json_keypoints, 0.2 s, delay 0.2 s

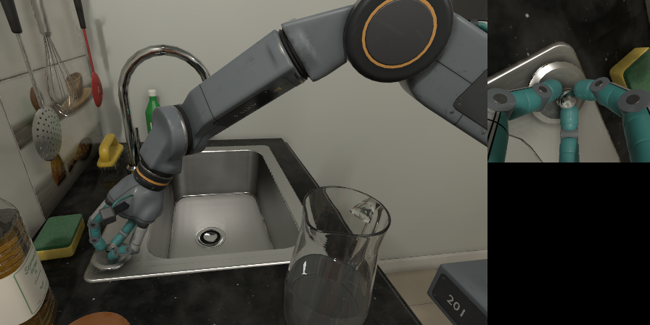R 765 -217 877, 54 8 -84, 53 -80 27, 16, tips 0 -16 147, 13 7 146, -15 9 147. Camera 595 194 1246, -15 -88 -45, -99 15 3
{"arm": {"points": [700.3, -225.8, 978.1, 755.4, -202.3, 872.6, 774.5, -231.0, 882.2], "thumb": [0.0, -15.9, 146.6], "index": [12.8, 7.0, 146.0], "middle": [-14.6, 9.2, 146.6]}}

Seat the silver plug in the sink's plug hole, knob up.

{"arm": {"points": [697.9, -229.4, 998.0, 756.9, -211.8, 894.4, 768.1, -228.7, 900.1], "thumb": [0.0, -3.5, 140.8], "index": [-0.3, -0.3, 138.2], "middle": [0.6, -0.8, 138.0]}}
